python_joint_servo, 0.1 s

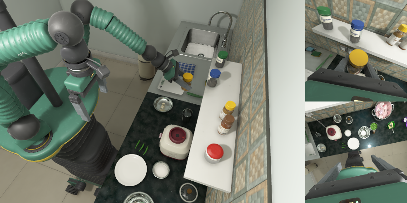R joints 26 2 43 71 -1 107 17, 378 -112 729, 0 0 -100, 0 -100 0, 110. L joints 6 16 -3 113 -1 0 3, 639 282 506, 76 12 -64, 16 -99 0, 51. Torso joints 915. Camera 671 -418 1221, -19 59 -79, 95 30 0
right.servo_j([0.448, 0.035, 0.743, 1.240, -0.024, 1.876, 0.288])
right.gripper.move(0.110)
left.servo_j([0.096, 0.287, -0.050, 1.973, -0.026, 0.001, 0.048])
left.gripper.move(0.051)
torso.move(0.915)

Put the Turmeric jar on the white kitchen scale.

right.servo_j([0.449, 0.032, 0.742, 1.243, -0.023, 1.874, 0.286])
left.servo_j([0.151, 0.338, -0.089, 2.062, -0.020, -0.134, 0.054])
left.gripper.move(0.041)
